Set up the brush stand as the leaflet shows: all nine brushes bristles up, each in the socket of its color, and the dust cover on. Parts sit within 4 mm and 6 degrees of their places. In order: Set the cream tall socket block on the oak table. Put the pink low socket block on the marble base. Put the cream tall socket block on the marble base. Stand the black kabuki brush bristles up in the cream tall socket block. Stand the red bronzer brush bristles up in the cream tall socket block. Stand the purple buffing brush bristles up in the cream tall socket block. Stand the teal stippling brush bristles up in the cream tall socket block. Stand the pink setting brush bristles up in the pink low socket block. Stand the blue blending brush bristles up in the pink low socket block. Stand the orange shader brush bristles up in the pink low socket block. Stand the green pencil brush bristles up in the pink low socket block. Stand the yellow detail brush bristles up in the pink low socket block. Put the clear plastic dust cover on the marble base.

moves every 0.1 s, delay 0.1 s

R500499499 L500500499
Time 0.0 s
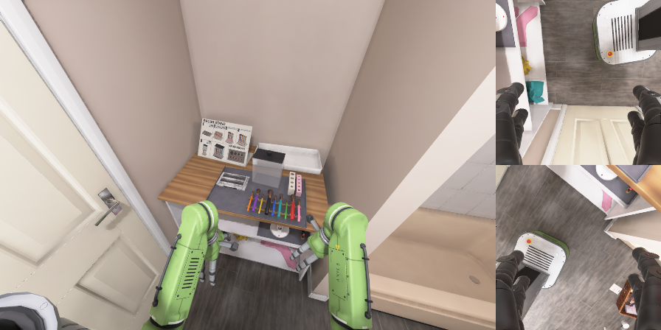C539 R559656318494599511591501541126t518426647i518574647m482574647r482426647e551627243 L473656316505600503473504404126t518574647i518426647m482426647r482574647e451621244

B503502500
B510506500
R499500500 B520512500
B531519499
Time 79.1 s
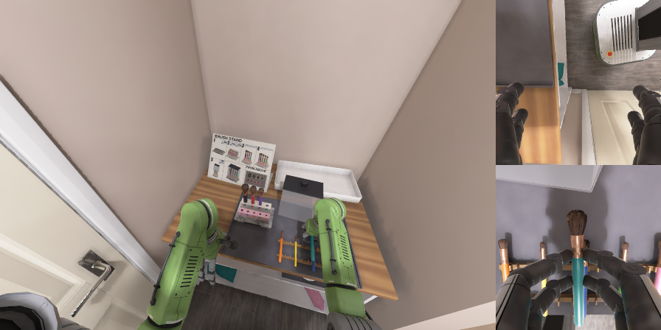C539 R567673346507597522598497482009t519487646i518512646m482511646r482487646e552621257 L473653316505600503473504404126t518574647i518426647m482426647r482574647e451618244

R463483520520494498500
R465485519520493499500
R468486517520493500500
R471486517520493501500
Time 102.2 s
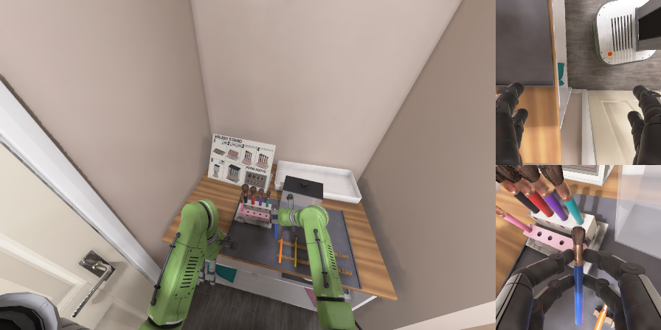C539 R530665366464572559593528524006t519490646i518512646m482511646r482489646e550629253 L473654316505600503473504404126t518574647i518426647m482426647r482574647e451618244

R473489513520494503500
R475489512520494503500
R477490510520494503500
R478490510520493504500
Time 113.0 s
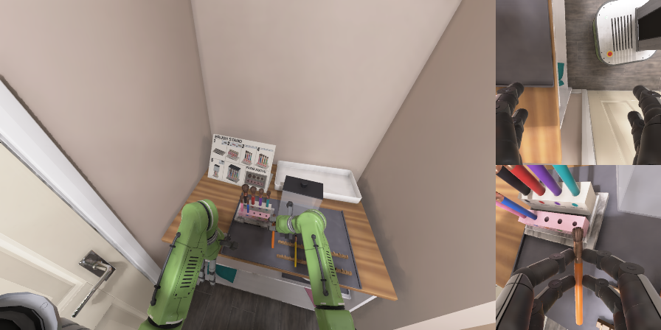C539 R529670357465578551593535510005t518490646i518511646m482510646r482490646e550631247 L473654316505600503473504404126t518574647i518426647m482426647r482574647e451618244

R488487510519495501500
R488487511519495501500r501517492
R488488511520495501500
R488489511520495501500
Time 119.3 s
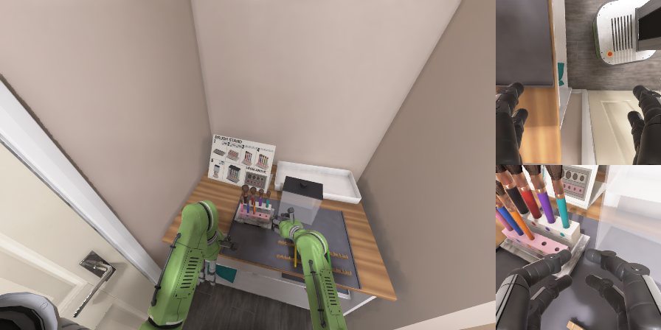C539 R541671361483565574598502520015t518485647i518516647m482516647r482484647e550637239 L473655316505600503473504404126t518574647i518426647m482426647r482574647e451619244

R523503489483510493500
R523503489483510493500
R524504489483510493500
R524504488483510494500
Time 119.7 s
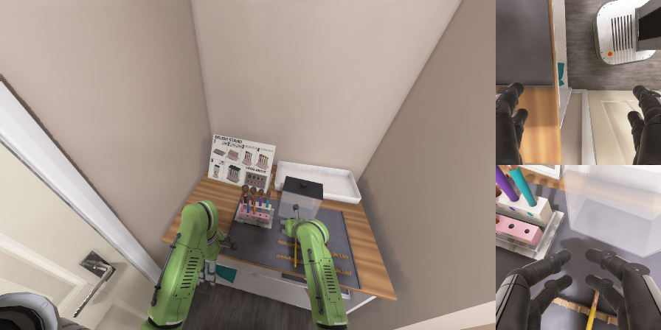C539 R551673357500582558600496505015t518485647i518516647m482516647r482484647e550634245 L473655316505600503473504404126t518574647i518426647m482426647r482574647e451619244

R526505486483510494500
R527505485483510494500
R529506483482510494500
R531506483482510494500
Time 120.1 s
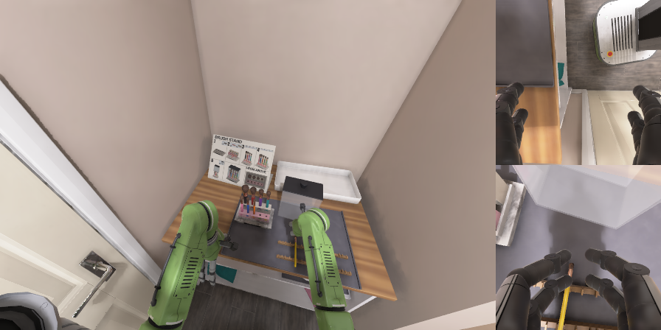C539 R563675350515592536599487492015t518485647i518516647m482516647r482484647e551630253 L473655316505600503473504404126t518574647i518426647m482426647r482574647e451619244

R534507481483510494500
R536508479483510495500
R538509477483510496500
R539510477484510496500
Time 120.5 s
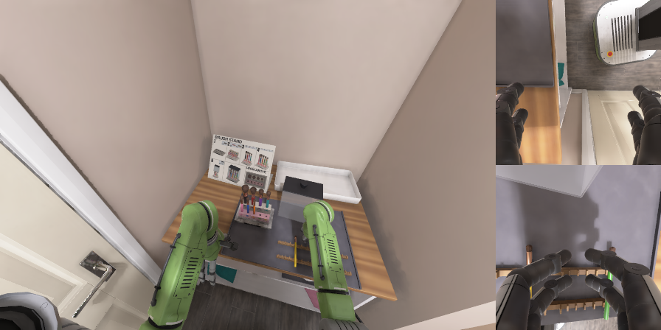C539 R578678342525596510596477482015t518485647i518516647m482516647r482484647e553627260 L473655316505600503473504404126t518574647i518426647m482426647r482574647e451619244

R531511481488507497500
R521510487493504498500
R510506493497502499500
hold
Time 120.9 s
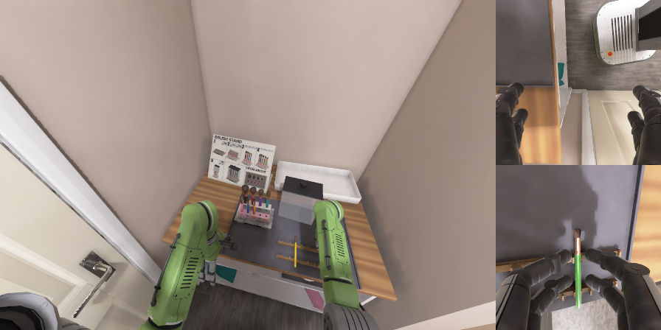C539 R589683334528596494593471478015t518485647i518516647m482516647r482484647e555626263 L473655315505600503473504404126t518574647i518426647m482426647r482574647e451619243

hold
hold
hold
R500505499
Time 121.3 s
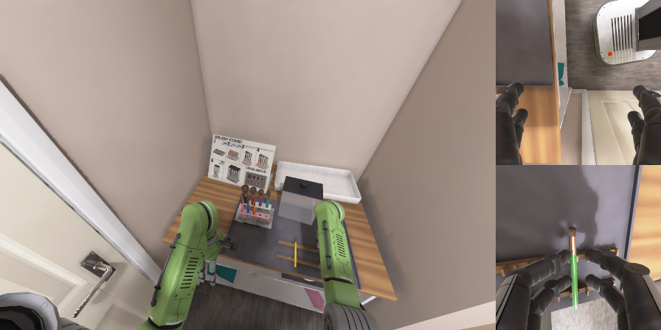C539 R590683334528596493593471477015t518485647i518516647m482516647r482484647e555626263 L473655316505600503473504404126t518574647i518426647m482426647r482574647e451619244

R500510499
R500512499
R500509499
R500509499
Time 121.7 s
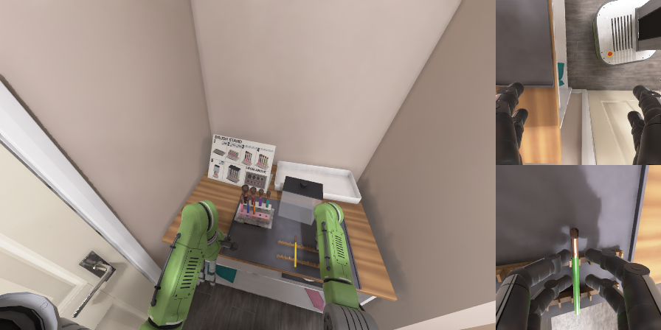C539 R590687334528596493593471477015t518485647i518516647m482516647r482484647e555628263 L473655316505600503473504404126t518574647i518426647m482426647r482574647e451619244

R500508499
hold
hold
hold
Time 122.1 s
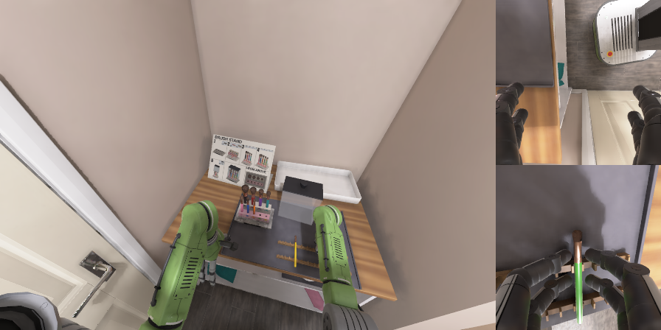C539 R590690334528596493593471477015t518485647i518516647m482516647r482484647e555628263 L473655316505600503473504404126t518574647i518426647m482426647r482574647e451619243

Rt501504500i500497500m500497500r500503500
Rt501506500i500495500m500495500r500506500
Ri500495500m500495500
Rt500506500i500494500m500494500r500506500
R500500499t500501500i500494500m500494500r500501500
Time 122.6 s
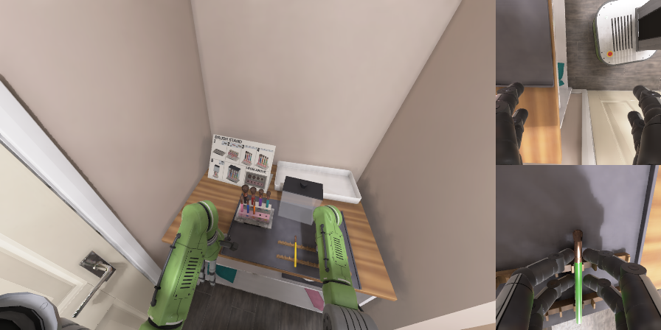C539 R590690334528596493593471477007t519489647i518512647m482512647r482488647e555628263 L473655316505600503473504404126t518574647i518426647m482426647r482574647e451619244

Rt500503499i500497499m500498499r500503499
R500500499t500508496i500490495m500491495r500510495
Rt500514493i500484491m500484491r500518491
R500499499t500516492i500480489m500480490r500522489
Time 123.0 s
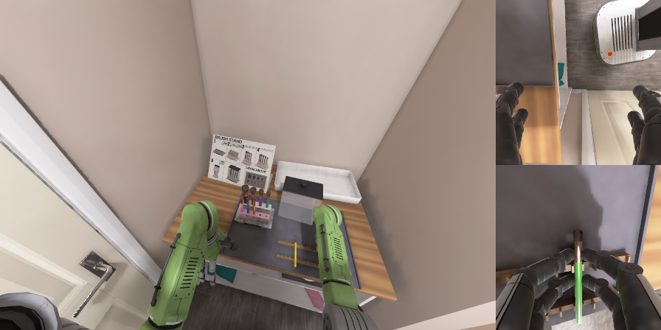C539 R590690334528596493593471477005t519490647i518511647m482510646r482489647e555628263 L473655316505600503473504404126t518574647i518426647m482426647r482574647e451619244

R500493499i500480490m500481491r500520490
R498486500
R490481504503498500500r500519491
R480478509507496500500e494500492
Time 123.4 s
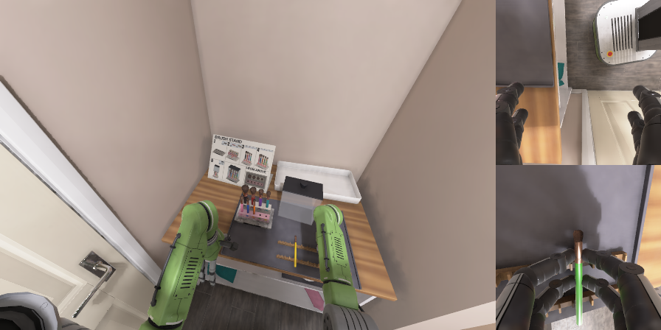C539 R589686334528596494593471477003t519491647i518510646m482510646r482490646e555627262 L473655316505600503473504404126t518574647i518426647m482426647r482574647e451619243

R469477514512493500500e491503486
R461478518516491501500e491505482 Le500500501
R460480519518490502500
R462483517518490503500
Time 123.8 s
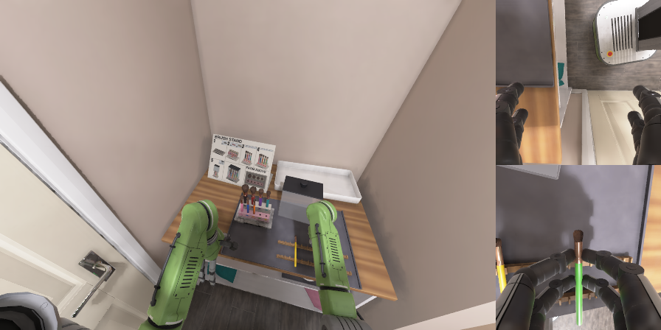C539 R576677342528595514595475482003t519491647i518510646m482510646r482490646e551628255 L473654316505600503473504404126t518574647i518426647m482426647r482574647e451618244

R465485516517490504500
R468487516517490505500
R470488515518490506500
R472488513518490506500
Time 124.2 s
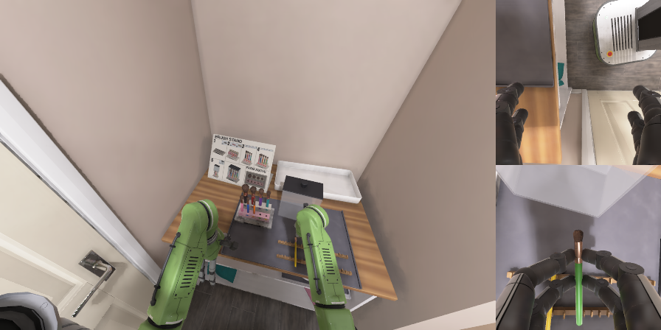C539 R562671350519589540598483491003t519491647i518510646m482510646r482490646e550630248 L473654316505600503473504404126t518574647i518426647m482426647r482574647e451618244

R474488512517490505500
R475489512517489506500
R476490511518489506500
R477491511518490507500
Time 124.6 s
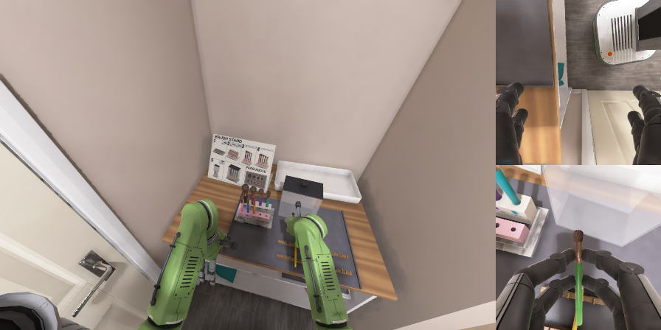C539 R550665356505578563600492503003t519491647i518510646m482510646r482490646e550634240 L473654316505600503473504404126t518574647i518426647m482426647r482574647e451618244

R478491511517490507500
R478491511517489507500
R479492510517489507500
R480492510517489507500
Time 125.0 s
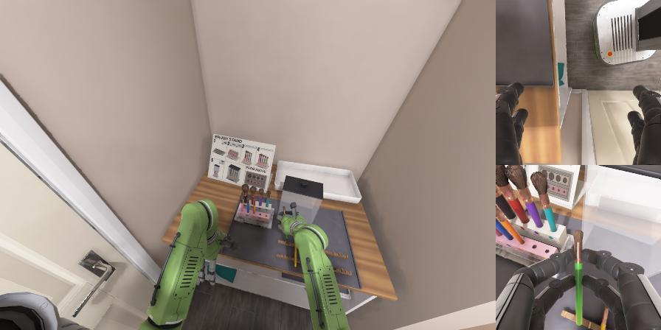C539 R540661361488560579599499516003t519491647i518510646m482510646r482490646e550637236 L473654316505600503473504404126t518574647i518426647m482426647r482574647e451618244

R480492510517489507500
R481493510517489507500
R481493511517490507500
R481494511517490507500
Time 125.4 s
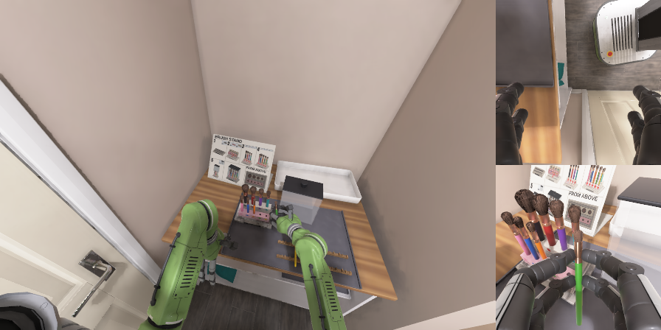C539 R532658366470539587595502531003t519491647i518510646m482510646r482490646e550641235 L473654316505600503473504404126t518574647i518426647m482426647r482574647e451618244

R480495512517489507500
R480495512517489507500
R480496513516490507500
R481499513515491506500
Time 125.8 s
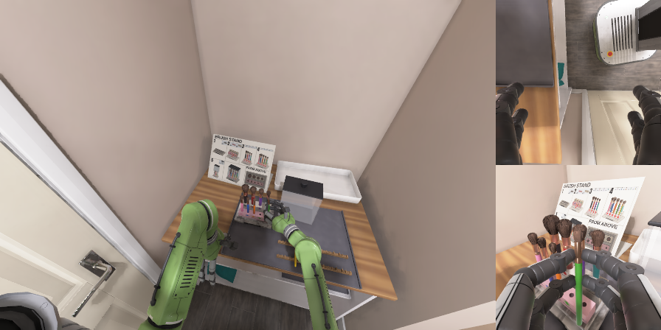C539 R523655371455514588589502545003t519491647i518510646m482510646r482490646e550646240 L473654316505600503473504404126t518574647i518426647m482426647r482574647e451618244

R486503511511493504500
R491506508507496502500
R495504503
hold
